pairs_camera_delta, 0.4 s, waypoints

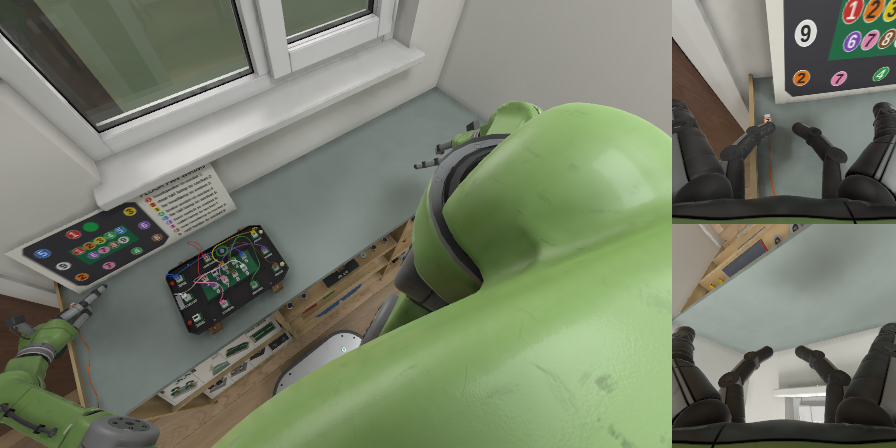R 322 -189 765, -7 -1 100, -99 12 -7, 126, tips 18 -98 131, 18 104 128, -18 21 146, -18 -22 147. L -705 215 715, -37 -44 82, 90 -37 21, 126, tips 18 98 131, 18 -104 128, -18 -18 147, -18 18 146. Base. Camera 783, 0 -49 -87

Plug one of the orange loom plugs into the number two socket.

R: position x=+1 y=+0 z=+1 rotation rx=-0.1 ry=-0.2 rz=+0.1 thumb thumb_x=+0 thumb_y=+0 thumb_z=+0 index index_x=+0 index_y=+0 index_z=+0 middle middle_x=+0 middle_y=+0 middle_z=+1 ring ring_x=+0 ring_y=+0 ring_z=+0 | L: position x=+1 y=+0 z=+1 rotation rx=-0.3 ry=-0.2 rz=+0.1 thumb thumb_x=+0 thumb_y=+0 thumb_z=+0 index index_x=+0 index_y=+0 index_z=-1 middle middle_x=+0 middle_y=+0 middle_z=+0 ring ring_x=+0 ring_y=+0 ring_z=+0 | base forward=+0 left=+0 turn_left=+0.0
